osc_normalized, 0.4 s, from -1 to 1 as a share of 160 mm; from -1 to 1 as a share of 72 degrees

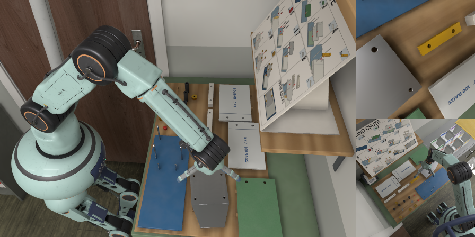R 473 -41 74, -3 42 -91, 82 52 21, 142, tips 0 -109 127, 96 55 129, -95 55 129. Base. Camera 482 -574 932, -12 64 -76, 99 11 -6

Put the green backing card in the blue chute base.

[0.250, -0.225, -0.017, -0.087, 0.053, -0.206, -1.00, 0.000, 0.105, 0.080, -0.094, -0.054, 0.072, 0.099, -0.054, 0.073, 0.000, 0.000, 0.000]
